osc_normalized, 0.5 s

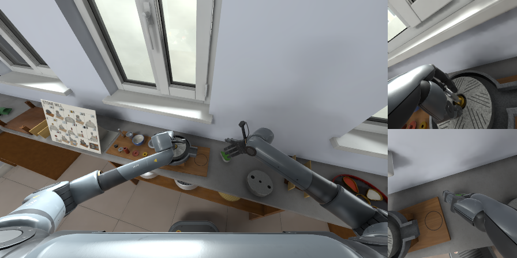R 476 -156 180, -10 81 -57, 48 -47 -75, 9, tips 71 87 86, 30 110 119, 6 116 126, -18 109 121. L 541 121 148, 2 -9 -100, -98 -21 0, 17, tips 17 -23 124, 25 -68 125, 6 -45 65, -13 -42 57. Base. Head 0 50. Camera 127 0 781, 64 0 -77, 0 -100 0

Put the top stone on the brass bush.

[0.000, 0.000, 0.000, 0.000, 0.000, 0.000, 0.81, 0.000, 0.000, 0.000, 0.000, 0.000, 0.000, 0.000, 0.000, 0.000, 0.000, 0.000, 0.000, -0.022, 0.115, 0.260, 0.000, 0.000, 0.000, 0.53, 0.000, 0.000, 0.000, 0.003, -0.008, 0.000, 0.000, 0.005, 0.041, 0.002, 0.010, 0.039, 0.000, 0.000, 0.000, 0.000, 0.000]
